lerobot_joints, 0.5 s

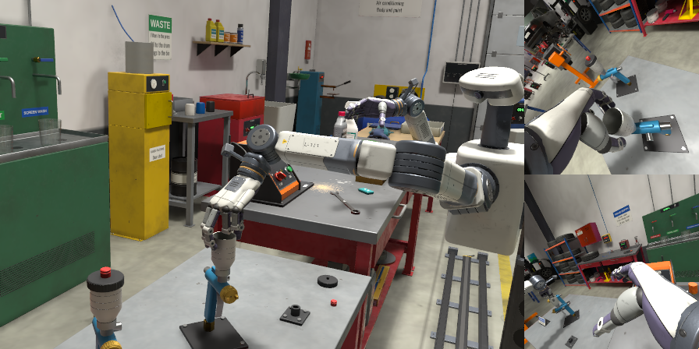R joints 66 49 -24 126 85 -58 74, 451 -77 470, -1 90 -43, 94 16 31, 96, tips 15 -12 123, 21 106 124, 4 106 125, -13 107 122, -28 104 102. L joints -18 110 16 82 73 -82 80, 478 673 266, 0 0 -100, -18 -98 0, 62, tips 15 -8 124, 24 -85 125, 6 -86 125, -10 -40 66, -22 -40 59. Torso joints 608. Base. Camera -90 1501 654, 49 -84 -24, -86 -51 5
{"right_j1.pos": 65.9, "right_j2.pos": 49.3, "right_j3.pos": -24.0, "right_j4.pos": 126.0, "right_j5.pos": 84.7, "right_j6.pos": -58.4, "right_j7.pos": 74.5, "right_grip.pos": 100, "right_thumb_x.pos": 14.9, "right_thumb_y.pos": -12.0, "right_thumb_z.pos": 123.1, "right_index_x.pos": 21.1, "right_index_y.pos": 105.6, "right_index_z.pos": 124.2, "right_middle_x.pos": 3.9, "right_middle_y.pos": 106.3, "right_middle_z.pos": 125.3, "right_ring_x.pos": -12.5, "right_ring_y.pos": 106.7, "right_ring_z.pos": 121.6, "right_little_x.pos": -28.1, "right_little_y.pos": 104.4, "right_little_z.pos": 102.2, "left_j1.pos": -18.5, "left_j2.pos": 109.9, "left_j3.pos": 16.3, "left_j4.pos": 82.0, "left_j5.pos": 72.8, "left_j6.pos": -82.4, "left_j7.pos": 80.0, "left_grip.pos": 65, "left_thumb_x.pos": 15.0, "left_thumb_y.pos": -7.9, "left_thumb_z.pos": 124.5, "left_index_x.pos": 24.1, "left_index_y.pos": -85.0, "left_index_z.pos": 125.5, "left_middle_x.pos": 5.9, "left_middle_y.pos": -85.5, "left_middle_z.pos": 125.4, "left_ring_x.pos": -9.8, "left_ring_y.pos": -40.4, "left_ring_z.pos": 65.8, "left_little_x.pos": -21.8, "left_little_y.pos": -39.6, "left_little_z.pos": 58.9, "t1.pos": 607.8, "forward.pos": 0.0, "left.pos": 0.0, "turn_left.pos": 0.0}

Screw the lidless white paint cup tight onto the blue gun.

{"right_j1.pos": 66.0, "right_j2.pos": 49.3, "right_j3.pos": -24.0, "right_j4.pos": 126.1, "right_j5.pos": 84.7, "right_j6.pos": -58.4, "right_j7.pos": 74.6, "right_grip.pos": 100, "right_thumb_x.pos": 14.9, "right_thumb_y.pos": -12.0, "right_thumb_z.pos": 123.1, "right_index_x.pos": 21.1, "right_index_y.pos": 105.6, "right_index_z.pos": 124.3, "right_middle_x.pos": 3.9, "right_middle_y.pos": 106.3, "right_middle_z.pos": 125.3, "right_ring_x.pos": -12.6, "right_ring_y.pos": 106.7, "right_ring_z.pos": 121.6, "right_little_x.pos": -28.1, "right_little_y.pos": 104.3, "right_little_z.pos": 102.2, "left_j1.pos": -46.7, "left_j2.pos": 128.2, "left_j3.pos": 23.8, "left_j4.pos": 53.2, "left_j5.pos": 95.6, "left_j6.pos": -102.4, "left_j7.pos": 118.4, "left_grip.pos": 63, "left_thumb_x.pos": 15.0, "left_thumb_y.pos": -11.0, "left_thumb_z.pos": 124.5, "left_index_x.pos": 24.1, "left_index_y.pos": -82.0, "left_index_z.pos": 125.5, "left_middle_x.pos": 5.9, "left_middle_y.pos": -82.5, "left_middle_z.pos": 125.4, "left_ring_x.pos": -9.8, "left_ring_y.pos": -40.4, "left_ring_z.pos": 65.4, "left_little_x.pos": -21.3, "left_little_y.pos": -39.1, "left_little_z.pos": 59.4, "t1.pos": 607.8, "forward.pos": 0.0, "left.pos": 0.0, "turn_left.pos": 0.0}
